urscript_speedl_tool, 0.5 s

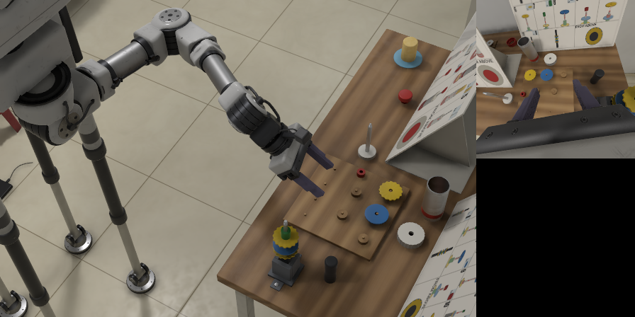R 106 1352 986, 68 69 -23, -32 0 -95, 66. Camera 1528, -4 79 61, 100 5 0

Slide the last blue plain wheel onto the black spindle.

speedl(in_tool([0.007, -0.067, 0.206, 0.11, 0.02, -0.11]), a=5)
rq_move(102)
